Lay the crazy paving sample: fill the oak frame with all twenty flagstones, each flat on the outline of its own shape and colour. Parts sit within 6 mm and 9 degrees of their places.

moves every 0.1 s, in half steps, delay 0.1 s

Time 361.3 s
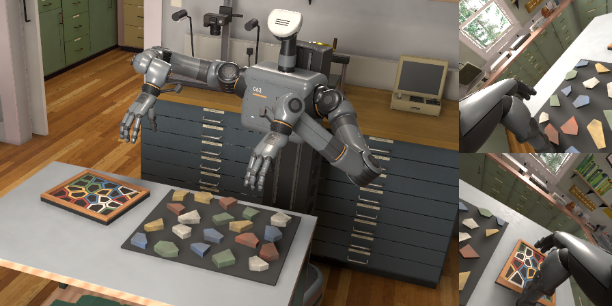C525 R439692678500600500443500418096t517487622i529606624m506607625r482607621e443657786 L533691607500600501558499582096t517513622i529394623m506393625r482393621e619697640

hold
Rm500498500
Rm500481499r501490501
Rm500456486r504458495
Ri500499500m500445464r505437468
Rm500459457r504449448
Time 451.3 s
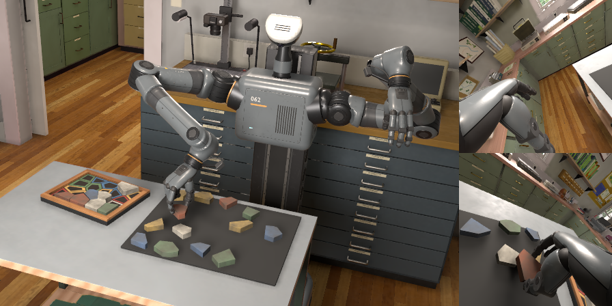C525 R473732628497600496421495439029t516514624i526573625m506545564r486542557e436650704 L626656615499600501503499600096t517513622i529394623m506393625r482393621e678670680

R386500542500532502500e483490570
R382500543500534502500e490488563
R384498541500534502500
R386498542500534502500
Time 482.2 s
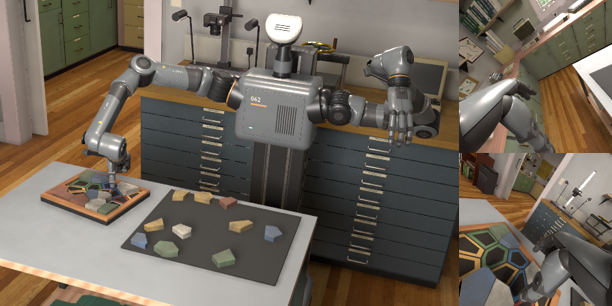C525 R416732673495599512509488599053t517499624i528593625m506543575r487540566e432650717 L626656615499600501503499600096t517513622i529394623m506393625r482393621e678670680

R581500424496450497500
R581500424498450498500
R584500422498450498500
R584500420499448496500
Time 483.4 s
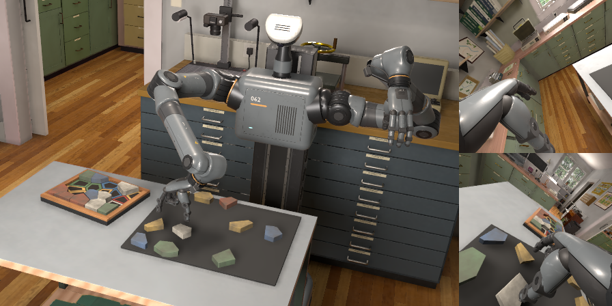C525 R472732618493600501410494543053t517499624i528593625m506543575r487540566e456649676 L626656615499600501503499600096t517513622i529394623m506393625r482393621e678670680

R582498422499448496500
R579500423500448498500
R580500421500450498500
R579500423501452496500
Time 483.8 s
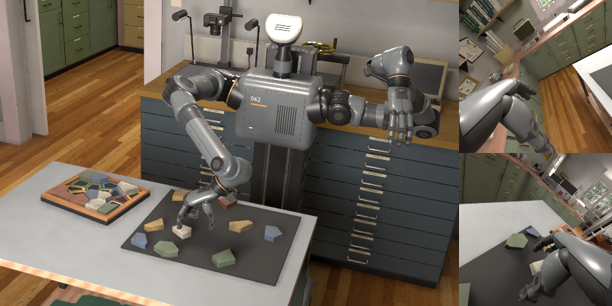C525 R490732601495600500400495505053t517499624i528593625m506543575r487540566e469651667 L626656615499600501503499600096t517513622i529394623m506393625r482393621e678670680

R577500425499452496500
R565502435498458498500
R551506446498466498500
R536512462500476498500
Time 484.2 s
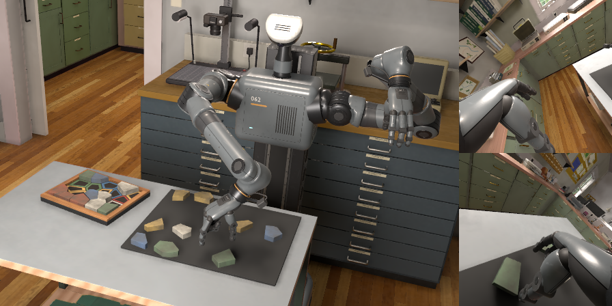C525 R506732585497600500404497472053t517499624i528593625m506543575r487540566e482654662 L626656615499600501503499600096t517513622i529394623m506393625r482393621e678670680

R521516477500484500500
R508518489498492500500
R503518496
R500512500
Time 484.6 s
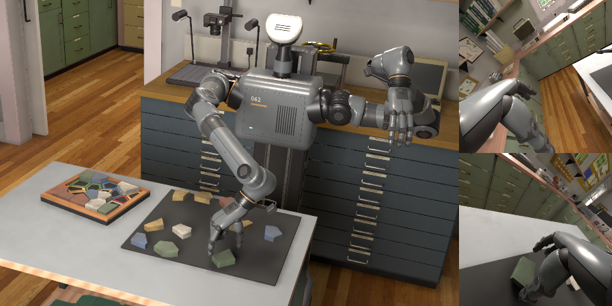C525 R510736581498600500408498462053t517499624i528593625m506543575r487540566e487657660 L626656615499600501503499600096t517513622i529394623m506393625r482393621e678670680

R498506500
R498502500
hold
hold
R498506502t500503500i500497500
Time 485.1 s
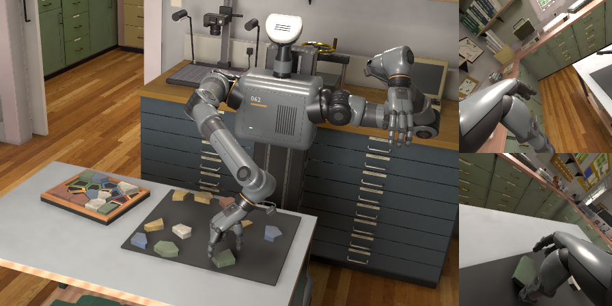C525 R510737581498600499407498462053t517499624i528593625m506543575r487540566e487658660 L626656615499600501503499600096t517513622i529394623m506393625r482393621e678670680

R498512502
R498520502t500503500i500497500
R498522500t500503500i500497500
R498518500i500497500
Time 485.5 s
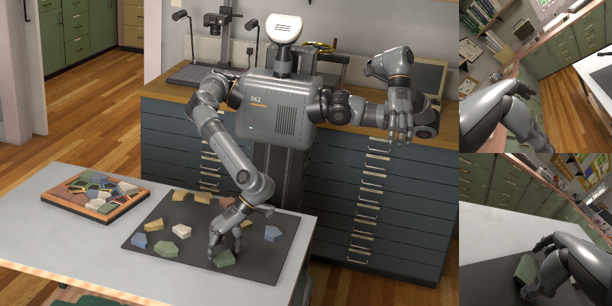C525 R510740581498600499407498462049t517502624i528591625m506543575r487540566e487660660 L626656615499600501503499600096t517513622i529394623m506393625r482393621e678670680

R500512500t500503500i500497500
Rt500500499i500499500
Rt500504500i500496500m500500498r500500499
Rt500498500i500501500m500501500r500500501
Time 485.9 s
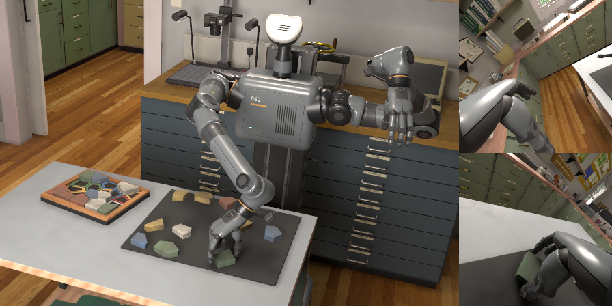C525 R510743581498600499407498462043t517505624i527586625m506544574r487540566e488661660 L626656615499600501503499600096t517513622i529394623m506393625r482393621e678670680

Rt500503500i500497500m500500499r500500499
Rt500501500i500499500m500500501r500500501
Rt500503500i500497500
Rt500503500i500497500
Ri500497500
Rt500503500i500496500
Ri500496500
Rt500503500i500500499
Rt500502500i500498499r500500499
Rt500506500i499494499m500500497r500500497
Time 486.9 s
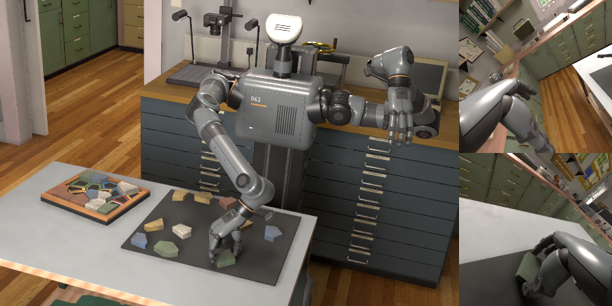C525 R510743581498600499407498462037t517509624i527582625m506544575r487540567e488661660 L626656615499600501503499600096t517513622i529394623m506393625r482393621e678670680

Ri499492500
Rt500507500i499491500m500500497r500500497
R500492502t501508500m500500497r500500497
R500484502m500500497r500500497
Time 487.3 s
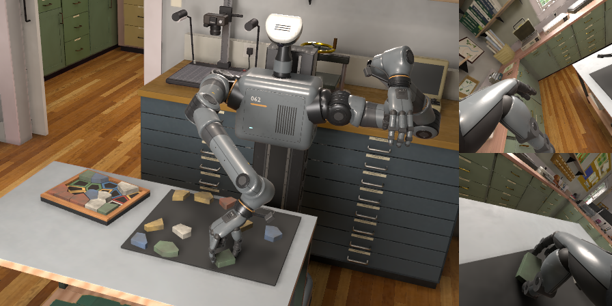C525 R510743581498600499407498462036t516510624i527580625m506544572r487540564e488661660 L626656615499600501503499600096t517513622i529394623m506393625r482393621e678670680

R498472500m500500497r500500497
R498464500m500500497r500500497
R498460502500502500500
R495464505500506498500m500500497r500501498
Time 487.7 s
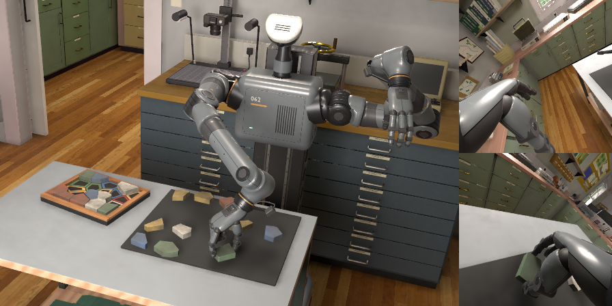C525 R509736581498600499407498462036t516510624i527580625m506544568r487540559e487658660 L626656615499600501503499600096t517513622i529394623m506393625r482393621e678670680

R481476515500518498500
R467488526500530500500m500500497r500501498
R452496538500542500500
R438498547502554498500
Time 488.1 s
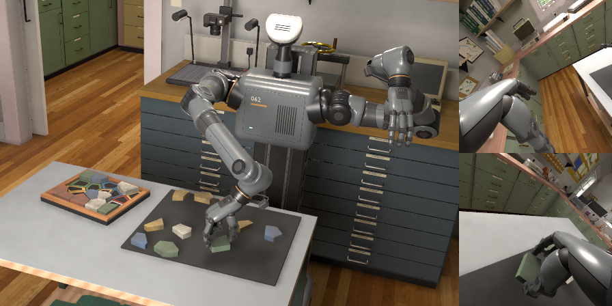C525 R505732585498600499402498478036t516510624i527580625m506544565r487541557e484655661 L626656615499600501503499600096t517513622i529394623m506393625r482393621e678670680

R429498554502560498500t502508499m500501499r500502499
R429500556502562500500
R428500558502564500500
R428500558500566498500
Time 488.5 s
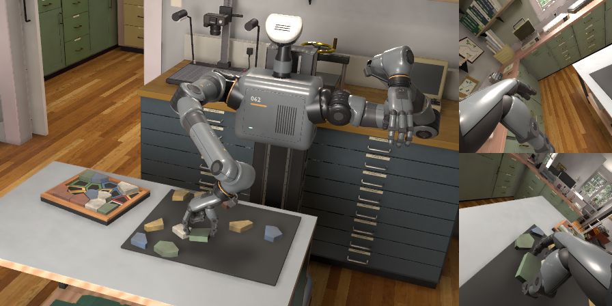C525 R490732597499600500403499523036t517510623i527580625m506545563r486543556e476655664 L626656615499600501503499600096t517513622i529394623m506393625r482393621e678670680

R426500557500566498500
R428500558500564498500
R428500558502564498500
R428500558502564500500
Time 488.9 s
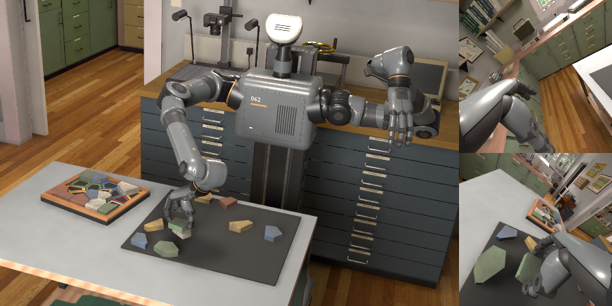C525 R474732609501600499425501566036t517510623i527580625m506545563r486543556e464657669 L626656615499600501503499600096t517513622i529394623m506393625r482393621e678670680

R428500558500564500500
R429498556500564500500
R427498555500564500500
R428500558500562500500
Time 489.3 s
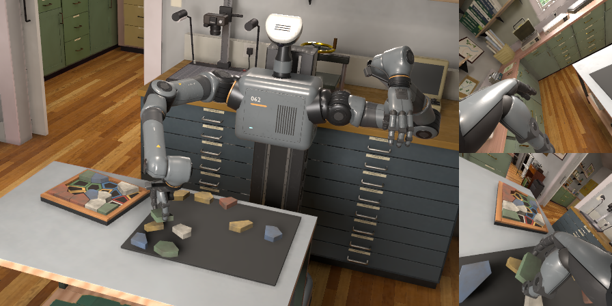C525 R459732622501600499465501594036t517510623i527580625m506545563r486543556e452659678 L626656615499600501503499600096t517513622i529394623m506393625r482393621e678670680

R428500558498562498500e451502554
R430498556498562500500e457496555
R428498558500564500500
R428498558500564500500
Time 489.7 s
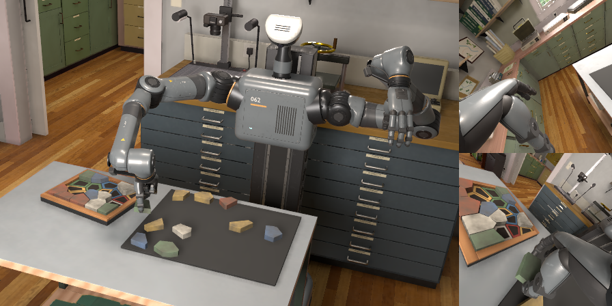C525 R443732634500600498512502599036t517510623i527580625m506545563r486543556e442659690 L626656615499600501503499600096t517513622i529394623m506393625r482393621e678670680

R429498556498564500500
R430500556498562500500
R428500558500564502500
R430498556500562502500
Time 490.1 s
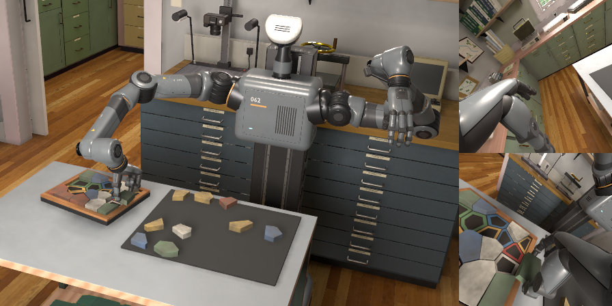C525 R428732647499600497558503582036t517510623i527580625m506545563r486543556e434660704 L626656615499600501503499600096t517513622i529394623m506393625r482393621e678670680

R430498556498562500500
R430498556498562502500
R429498556500564502500
R430498556500564502500
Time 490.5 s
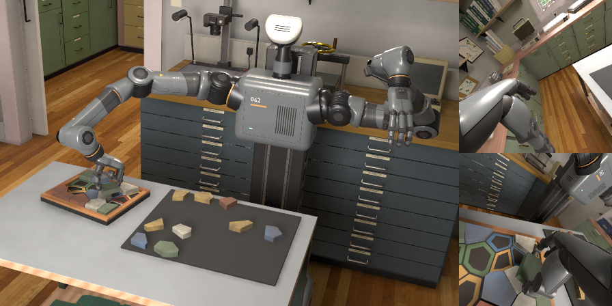C525 R412732659497600497589504546036t517510623i527580625m506545563r486543556e430660718 L626656615499600501503499600096t517513622i529394623m506393625r482393621e678670680

R429498556500564502500
R430498556500562502500
R433498555500560502500
R433498555500558502500
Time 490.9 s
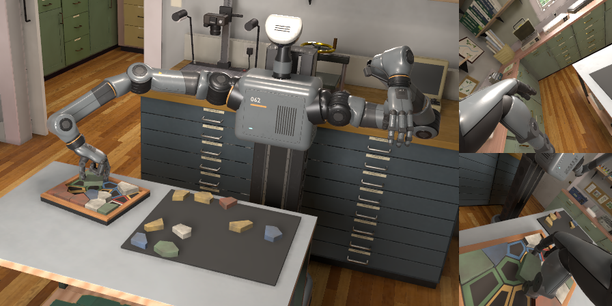C525 R397732671495600499600505499036t517510623i527580625m506545563r486543556e429660728 L626656615499600501503499600096t517513622i529394623m506393625r482393621e678670680

R443500546500550502500
R452502538500542502500
R469506525500530502500
R481508515500518502500
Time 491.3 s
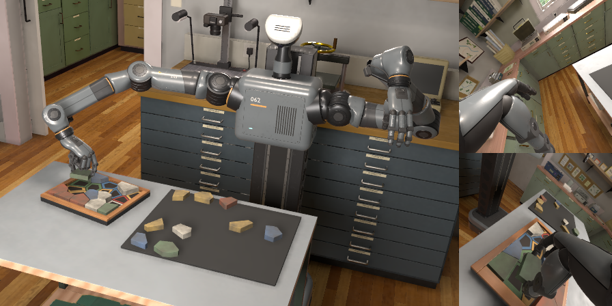C525 R386732680495600501594506466036t517510623i527580625m506545563r486543556e429660735 L626656615499600501503499600096t517513622i529394623m506393625r482393621e678670680

R491508506500508502500
R498508502
R502506500500500500500
hold
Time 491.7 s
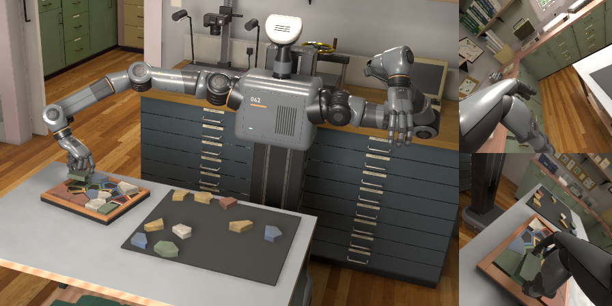C525 R383734682494600501591506458036t517510623i527580625m506545563r486543556e429661736 L626656615499600501503499600096t517513622i529394623m506393625r482393621e678670680

hold
R500500498496502501500
R501500496492504500500
R502500498494502501500
